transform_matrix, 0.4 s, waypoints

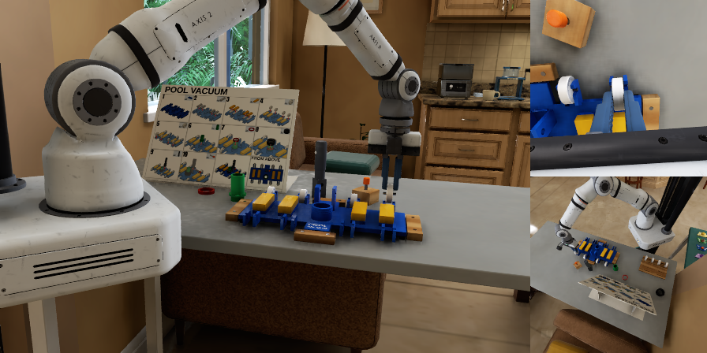R 703 15 895, 0 0 -100, 72 -69 0, 13. Base. Camera -60 -752 1169, 48 84 -24, 87 -49 2
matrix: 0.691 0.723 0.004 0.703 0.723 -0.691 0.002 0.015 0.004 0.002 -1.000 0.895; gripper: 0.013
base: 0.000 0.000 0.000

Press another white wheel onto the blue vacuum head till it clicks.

matrix: 0.691 0.723 0.003 0.704 0.723 -0.691 0.002 0.015 0.004 0.001 -1.000 0.873; gripper: 0.000
